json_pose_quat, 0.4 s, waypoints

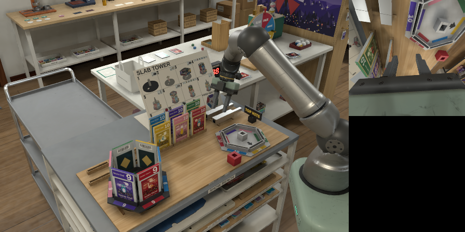R 400 -366 1002, 19 33 -92, -86 50 0, 43. Base. Camera 389 890 1741, 14 -84 -53, -99 -15 -2
{"arm": {"position": [0.400, -0.366, 1.002], "rotation": [0.169, -0.488, 0.850, 0.100], "gripper": 0.043}, "base": [0.000, 0.000, 0.000]}

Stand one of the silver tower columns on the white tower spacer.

{"arm": {"position": [0.340, -0.503, 0.946], "rotation": [0.173, -0.392, 0.900, 0.073]}}
